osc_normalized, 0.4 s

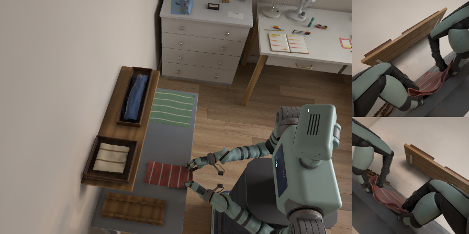R 461 -82 823, 66 31 -68, 69 10 72, 7, tips 13 18 104, 17 37 103, 3 39 104. L 465 -1 825, 65 -34 -68, -68 14 -72, 11, tips 13 -16 105, 17 -40 105, 4 -40 105. Base. Camera 515 457 2111, 3 -55 -83, -99 -11 4

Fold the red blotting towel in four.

[0.003, 0.000, -0.003, 0.000, 0.000, 0.000, 1.00, -0.003, -0.007, 0.006, 0.003, 0.002, 0.001, 0.000, 0.000, 0.000, 0.003, 0.000, -0.003, 0.000, 0.000, 0.000, 0.99, 0.002, -0.014, -0.003, 0.001, 0.012, -0.010, 0.000, 0.008, -0.003, 0.000, 0.000, 0.000]
